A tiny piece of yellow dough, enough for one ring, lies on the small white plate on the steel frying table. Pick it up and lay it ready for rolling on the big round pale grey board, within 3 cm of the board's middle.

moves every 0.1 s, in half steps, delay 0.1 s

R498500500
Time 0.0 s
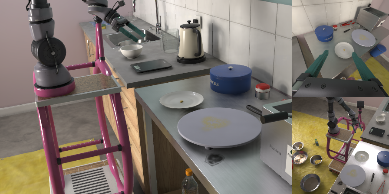C523 R487595638575558470464498407080e386485617

R505506493500498502500
R518512481501496504500
R535526465502492508500
R553540453503488512500
R561556445504484518500
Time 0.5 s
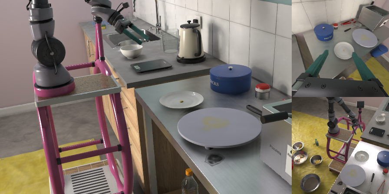C523 R494600632573563474469497405080e391485618

R563568443503482522460
R561576445503480524460
R558580450505478523484
R554584451505478523500
R551590452505478523500
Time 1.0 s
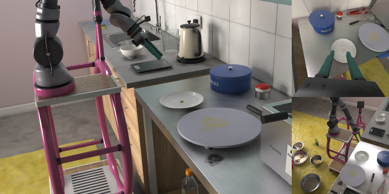C523 R510619619562577488487496401040e414490619

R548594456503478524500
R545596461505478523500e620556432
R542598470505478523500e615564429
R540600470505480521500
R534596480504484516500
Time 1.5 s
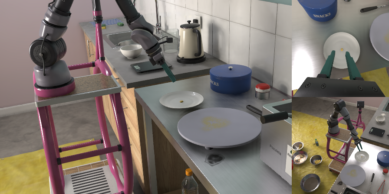C523 R523644610545589501506499400035e443503604

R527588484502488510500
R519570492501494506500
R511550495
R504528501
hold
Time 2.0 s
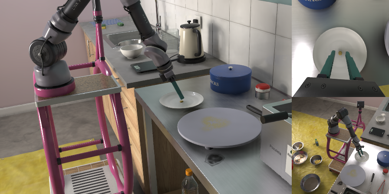C523 R528660608540592504511500401035e456515597

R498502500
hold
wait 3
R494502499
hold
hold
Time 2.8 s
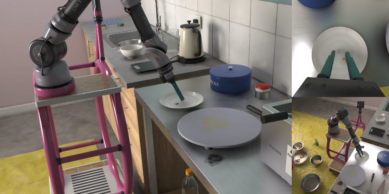C523 R527660608540591504511500401035e456516596

hold
R496500499
R490496492
R482492484
R479502478
R479514480
R487520487
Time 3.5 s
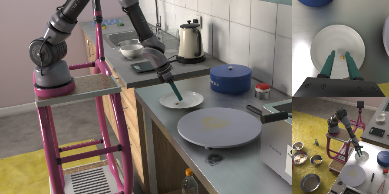C523 R525660604540591504511500401035e455515591

R495520495e515520486
R498518498e517518492
R498512500e514516497
R498506498e511510502
Re510506506
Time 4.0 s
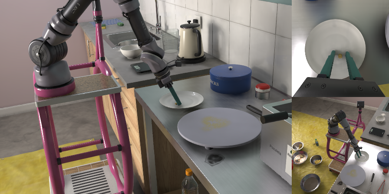C523 R524664603540591504511500401035e456518587

hold
R498500500500498500480
hold
hold
hold
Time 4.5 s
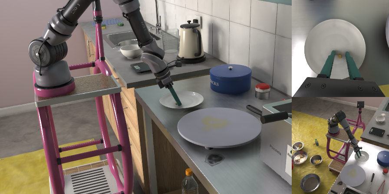C523 R524664603540592505512500401035e456518587

hold
hold
R496502501
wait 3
R498500500500500500497
R498500500500500500497
hold
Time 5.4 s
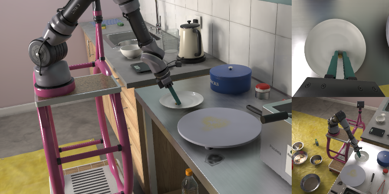C523 R524664603540592505512500401015e457518587

hold
hold
hold
R498488498
R497476497
R502462489
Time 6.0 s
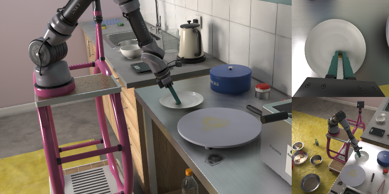C523 R524663603540592505512500401012e455516589

R504458483
R506464482
R505476485
R501490487
hold
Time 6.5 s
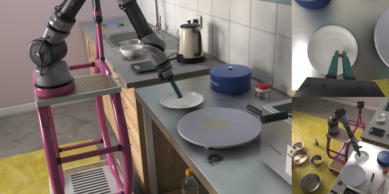C523 R526654599540592505512500401012e451511593

hold
hold
R496500501
R498498498
R503488487500502500500
R510476471500506500500
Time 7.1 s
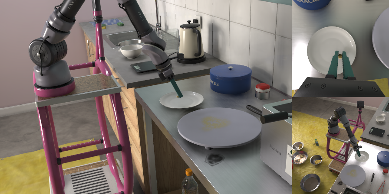C523 R526653598540592504511500401012e450511594

R521464446500508500500
R531460421500510498500
R540466403500514498500
R543474398500516498500
R546484395500516498500
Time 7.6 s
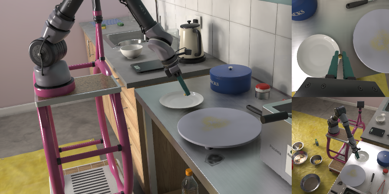C523 R535645579541591500501500400012e450510596

R545490391499518496500
R545498389499518496500
R544504394499518496500
R544514394500516498500
R543522398500514498500
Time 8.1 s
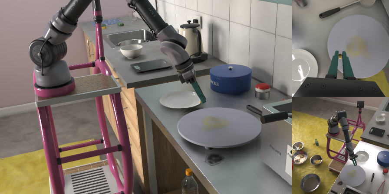C523 R548645552542591494486500401012e459519590

R536528408500512498500
R531532427499510496500
R521532448
R514530464
R509526477
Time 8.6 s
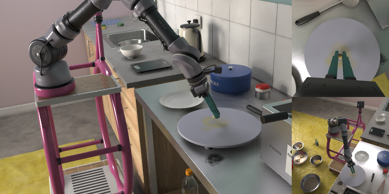C523 R556652535543590491480500402012e466531582

R503524485
R500518492
R499516496
hold
hold
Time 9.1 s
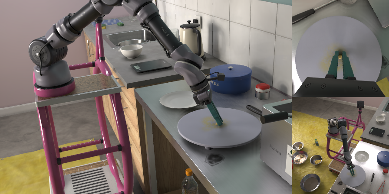C523 R557657532543590491479500402012e468535579

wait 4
R498498502
hold
hold
hold
R496500501500502500522
hold
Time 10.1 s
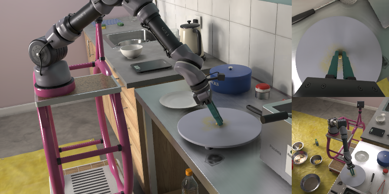C523 R557656532543590491479500402012e468535580

R498500500500500500500
hold
hold
hold
R494492501
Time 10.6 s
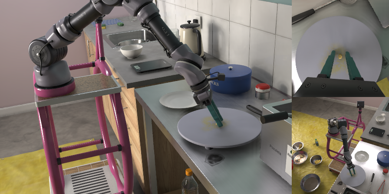C523 R557657532543590491479500402034e468535580

R490476502
R482452504
R475430506
R471416507
R471414507
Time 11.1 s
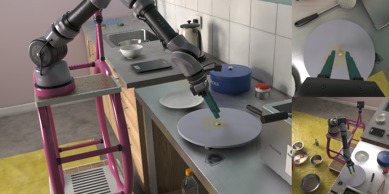C523 R553643533543590491479500402034e462526584

R472426504
R479444505
R486468501
hold
R496498501
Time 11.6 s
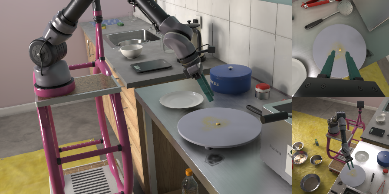C523 R549631534543590491479500402034e456518588

hold
hold
hold
hold
hold
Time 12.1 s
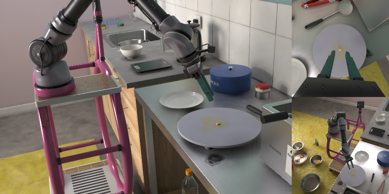C523 R549631534543590491479500402034e456518588

hold
hold
hold
hold
hold
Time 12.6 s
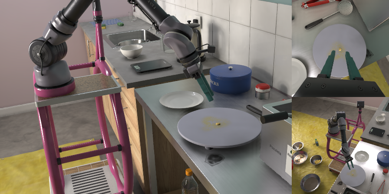C523 R549631534543590491479500402034e456518588

done
